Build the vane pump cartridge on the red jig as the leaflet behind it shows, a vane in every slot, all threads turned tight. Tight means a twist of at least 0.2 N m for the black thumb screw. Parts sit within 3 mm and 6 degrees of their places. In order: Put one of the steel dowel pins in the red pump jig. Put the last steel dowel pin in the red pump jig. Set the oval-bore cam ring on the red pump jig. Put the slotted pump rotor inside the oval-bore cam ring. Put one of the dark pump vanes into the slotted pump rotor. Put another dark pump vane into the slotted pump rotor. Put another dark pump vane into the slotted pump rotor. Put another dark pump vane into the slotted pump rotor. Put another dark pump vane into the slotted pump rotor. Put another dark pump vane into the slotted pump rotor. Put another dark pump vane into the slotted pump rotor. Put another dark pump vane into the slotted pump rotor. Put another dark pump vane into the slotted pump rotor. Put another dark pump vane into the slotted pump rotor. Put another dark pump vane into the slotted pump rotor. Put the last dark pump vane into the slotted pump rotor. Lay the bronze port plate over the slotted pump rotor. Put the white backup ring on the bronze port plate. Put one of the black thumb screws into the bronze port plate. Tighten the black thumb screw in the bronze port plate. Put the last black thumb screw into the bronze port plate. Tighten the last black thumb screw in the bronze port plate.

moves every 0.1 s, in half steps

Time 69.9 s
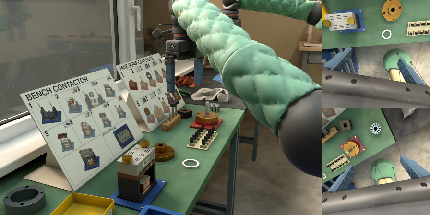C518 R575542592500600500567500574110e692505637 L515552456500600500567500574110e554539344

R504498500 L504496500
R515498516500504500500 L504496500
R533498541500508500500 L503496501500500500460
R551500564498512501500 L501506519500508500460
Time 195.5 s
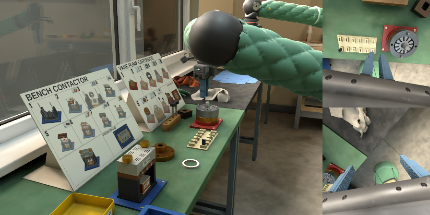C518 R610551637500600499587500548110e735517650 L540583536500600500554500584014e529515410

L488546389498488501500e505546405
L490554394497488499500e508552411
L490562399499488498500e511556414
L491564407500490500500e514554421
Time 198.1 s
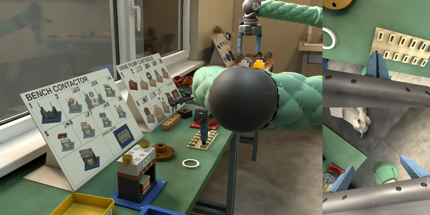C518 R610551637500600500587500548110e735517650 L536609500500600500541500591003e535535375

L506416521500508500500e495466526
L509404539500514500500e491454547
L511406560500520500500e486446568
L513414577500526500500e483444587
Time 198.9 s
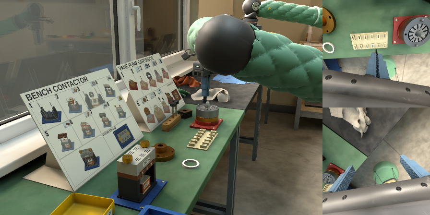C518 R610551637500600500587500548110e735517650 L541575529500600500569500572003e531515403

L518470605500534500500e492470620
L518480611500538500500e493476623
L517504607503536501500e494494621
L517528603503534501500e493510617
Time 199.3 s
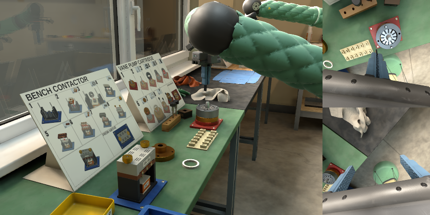C518 R610551638500600499587500548110e735517650 L544572553500600499586500551003e530509427

L515558582502528499500e490528599
L510580556502520499500e489538575
L505578528501512502500
L503558507
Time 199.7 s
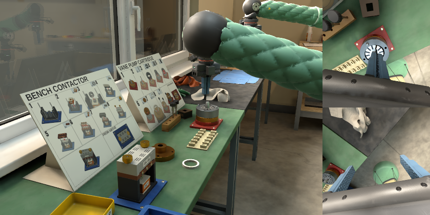C518 R610552638500600499587500548110e735517650 L547588567500600499593500537003e528515443

L502530499
L500510496502500499500
hold
hold
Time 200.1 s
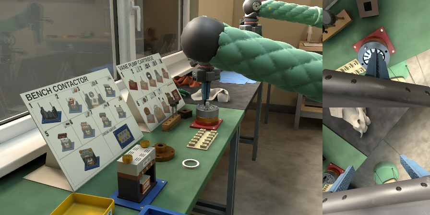C518 R611551638500600499588500548110e735517650 L547592567500600500593500536003e527517443

hold
hold
hold
L498498494
hold
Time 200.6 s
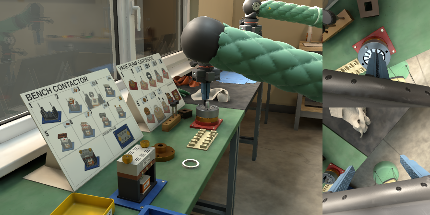C518 R610552638500600499587500548110e735517650 L546592567500600500593500536003e527517443

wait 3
L501498497
L501500497
L501504497
L501508497
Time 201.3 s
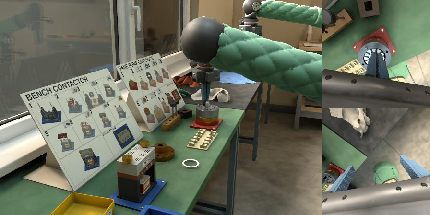C518 R610551638500600499587500548110e735517650 L546593567500600500593500536003e527517443

L501510497
L499508498
L499508498
L501508497
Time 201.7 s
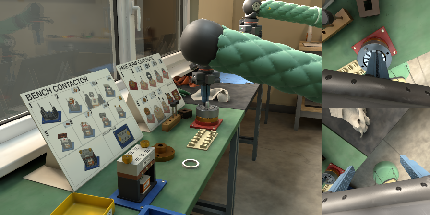C518 R610551638500600499587500548110e735517650 L546595567500600500593500536003e527519443

L501508497
L501508497
L499508498
L499508498
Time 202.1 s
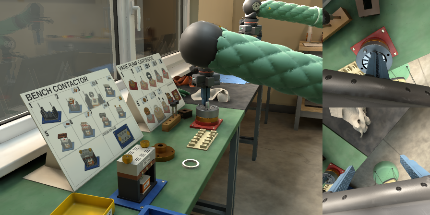C518 R610551638500600499587500548110e735517650 L546598567500600500593500536003e526520443

L501508497e500506515
L501506497
L501502497
hold
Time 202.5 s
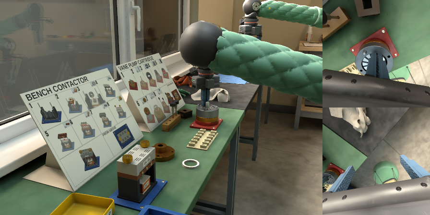C518 R610551638500600499587500548110e735517650 L546599567500600500593500536003e526520444

hold
L501498497500500500511
hold
hold
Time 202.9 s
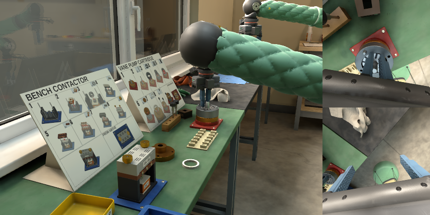C518 R610551638500600499587500548110e735517650 L546599567500600500593500536014e526520444

hold
L501488497
L499456496
L493422488500500500540e508476493
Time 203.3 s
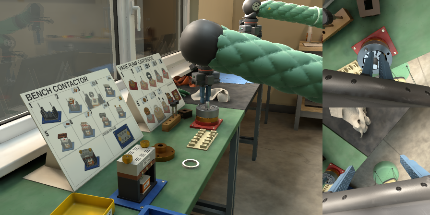C518 R610552638500600499587500548110e735517650 L546593566500600500593500536014e527519443

L484404472500502500540e509468475
L474402452500504500540
L459420430500504500527
L447452411500506500500e499506421
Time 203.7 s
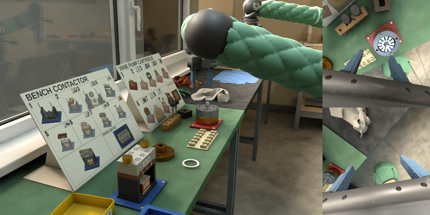C518 R611551638500600499587501548110e735517650 L539575554500600500594500534062e528513430

L440478403500506500500e498518415
L439498401500506500500e497530417
L439514400500506500500e498538415
L441522401498506501500e502540418
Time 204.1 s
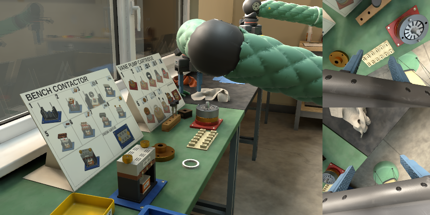C518 R610551637500600499588500548110e735517650 L525576533500600501596500529062e529518408

L444530404498506501500e505542425
L445536406500506500500e506546424
L446542407500506500500e509546430
L444548408498506501500e510546434
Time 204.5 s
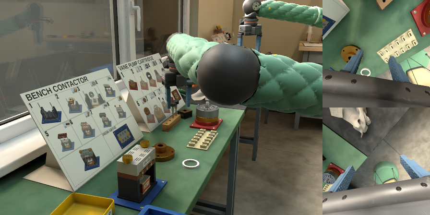C518 R610551637500600500587500548110e735517650 L512585512500600500597500524062e531528388

L447550411498506501500e512544439
L451554414500506500500e514544443
L451558416500506500500e515544447
L458556426500506500500e513538458
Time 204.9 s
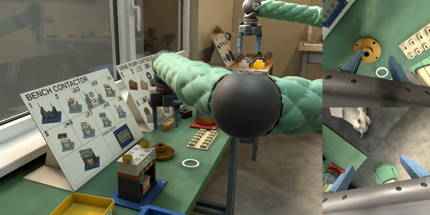C518 R610551637500600500587500548110e735517650 L501598493501600500598499520062e535538373

L470548447e507530476
L481534469499502503500e501514493
L493516488e497506503
Le495502509
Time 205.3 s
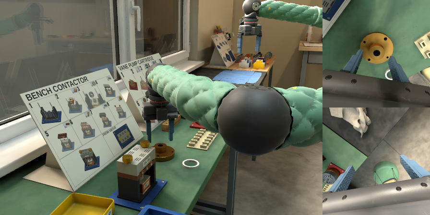C518 R610551637500600500587500548110e735517650 L497605487500600500598500518062e537542367

hold
hold
hold
hold
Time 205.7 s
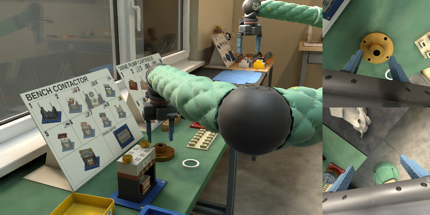C518 R610551637500600500587500548110e735517650 L497605487500600500598500518062e537542367

L503494503
L506494504
hold
hold
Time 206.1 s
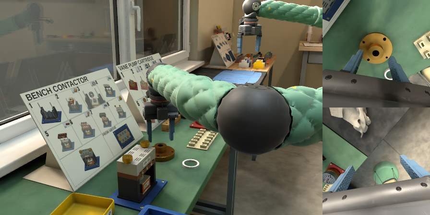C518 R610551637500600500587500548110e735517650 L498605488500600500598500518062e537542367

L502500499
L502516499
L502534499
L502538499
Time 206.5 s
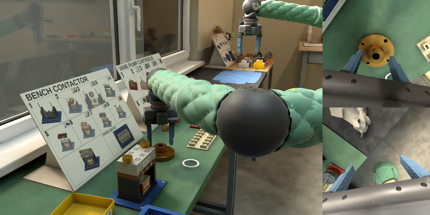C518 R610551637500600500587500548110e735517650 L497610488500600500598500518062e537544368

L504532499
L504514499
hold
L503496501
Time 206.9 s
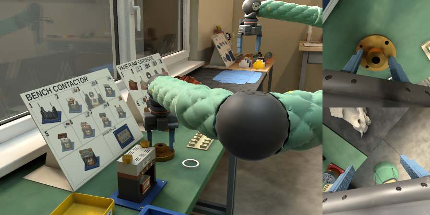C518 R610551637500600500587500548110e735517650 L498614488500600500598500518062e537545367

L503496501500500500460
L502498499500500500460
L502496499500500500460
L502496499500500500460
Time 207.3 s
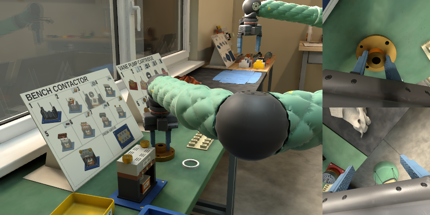C518 R610551637500600500587500548110e735517650 L498614488500600500598500518039e537545368

L503496501500500500462
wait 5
L506482504500498500500
L511468513500494500500e492484518
L527452535500484500500e486470536
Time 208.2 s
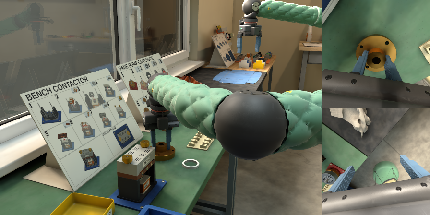C518 R610552637500600500587500548110e735517650 L498612489500600500598500520039e537544368

L542444557501472502500
L552436572501464502500
L559438582500458500500
L561444588500454500500e473456584
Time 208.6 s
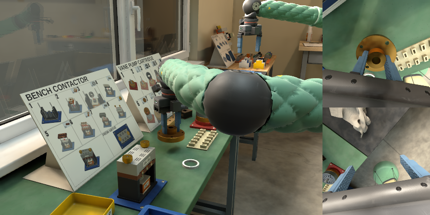C518 R610551637500600500588500548110e735517650 L509601504500600500589500545039e532537379

L560454586500454500500e476454587
L562454585500454500500e480454590
L561456583500456500500e482460591
L563456589500454500500e483462599
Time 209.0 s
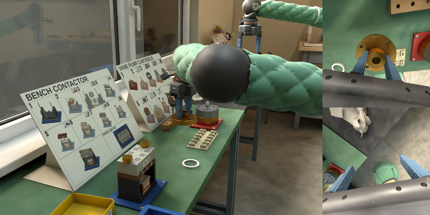C518 R610551637500600500587500548110e735517650 L522593522500600499568500573039e529527397

L563458589500454500500e488460600
L563462589501454502500e493458602
L562464585501454502500e498460602
L562468585500454500500e501462605
